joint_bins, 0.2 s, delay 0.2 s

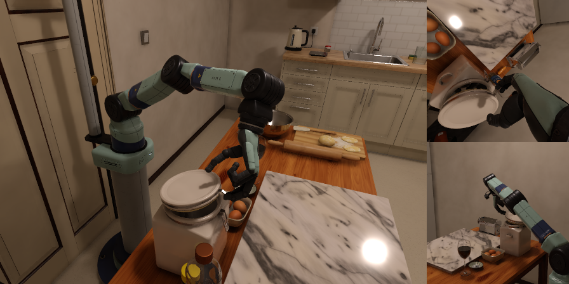R joints 15 60 -42 28 9 87 -41, 595 -393 1022, -67 -43 -61, 73 -23 -64, 60, tips 15 9 124, 23 85 125, 6 85 125, -10 40 66, -22 39 59. Camera 756 -889 1410, -30 83 -48, 93 36 3

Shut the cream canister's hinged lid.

126 127 127 130 127 124 129 157 128 128 128 128 128 128 128 128 128 128 128 128 128 128 128
